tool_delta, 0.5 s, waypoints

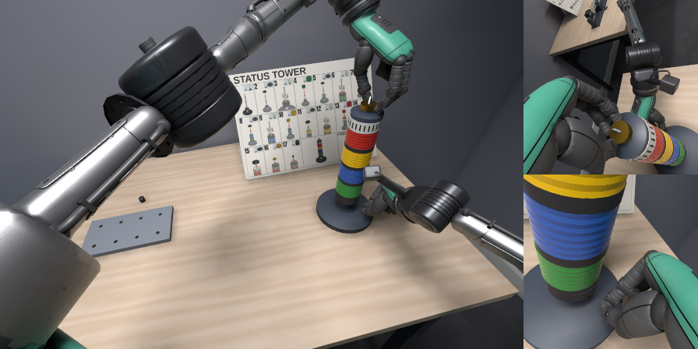R 219 473 384, -34 92 20, 47 -1 88, 0, tips 13 44 122, 17 49 125, 6 45 63, -11 43 56, -22 42 51. L 184 208 416, 1 100 1, -74 0 68, 7, tips 6 -36 122, 25 -62 125, 6 -55 123, -10 -43 56, -22 -41 52. Base. Head 25 33. Camera 1264, -5 66 75, 100 7 0

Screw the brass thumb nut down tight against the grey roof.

R490499512501498501500t505519491i505477489m500500500r500500500l500500500 L499501502500501500533t510517502i499489500m500481502r500502509l501502508 B500500500
